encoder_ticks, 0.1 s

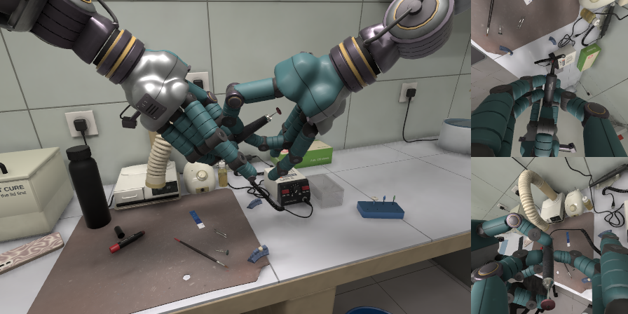R joints 13 48 19 119 147 22 -63, 759 78 1030, 55 62 -56, 15 -74 -66, 18, tips 0 -27 207, 37 135 228, 0 19 210, -37 125 232. L joints 52 66 63 92 142 -46 -10, 769 104 1030, 15 -72 -67, 90 -19 40, 20, tips 0 24 232, 37 -20 234, 0 -24 233, -37 -124 232. Torso joints 186. Camera 245 223 1198, 90 -23 -38, -26 -96 -4
2200,2593,2261,3397,3725,2301,1332,18,0,-27,207,37,135,228,0,19,210,-37,125,232,2639,2802,2760,3097,3663,1529,1932,20,0,24,232,37,-20,234,0,-24,233,-37,-124,232,186

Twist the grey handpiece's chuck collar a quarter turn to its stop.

2198,2594,2259,3400,3733,2308,1493,3,0,-20,203,37,142,224,0,7,204,-37,125,232,2640,2803,2760,3098,3663,1531,1931,5,0,-1,221,37,-5,228,0,3,221,-37,-125,232,187
